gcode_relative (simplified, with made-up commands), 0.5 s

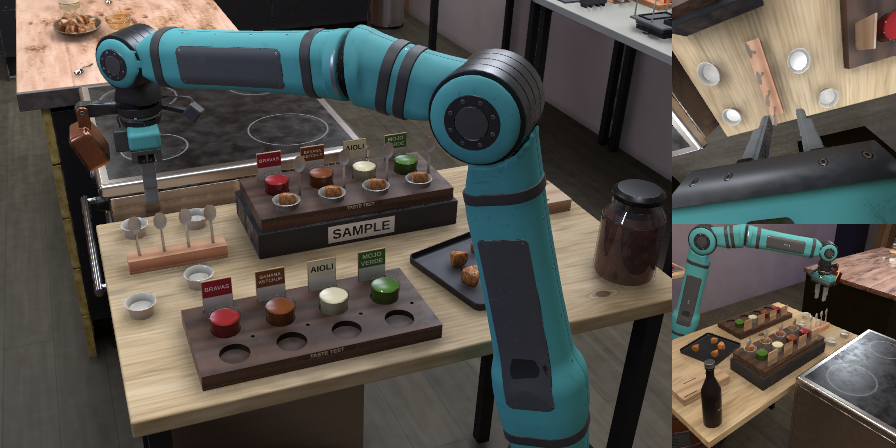R 604 432 978, -1 -1 -100, -99 16 0, 34. Camera -599 651 1587, 79 -36 -50, -42 -91 0

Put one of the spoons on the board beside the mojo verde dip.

G91 G1 X23.2 Y19.2 Z-33.3 A0.4 B0.4 C2.2 S28.3
